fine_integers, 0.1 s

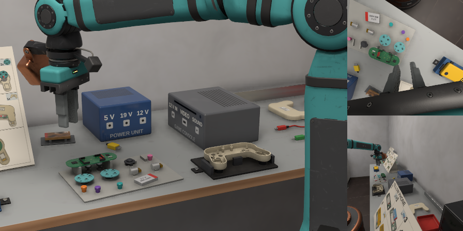R 526 346 158, 0 0 -100, -69 73 0, 24. Camera -591 572 542, 87 -37 -32, -39 -92 1
52623,34630,15757,11573,-29194,57,2356

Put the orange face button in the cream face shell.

51904,34448,14218,14557,-27816,65,2356
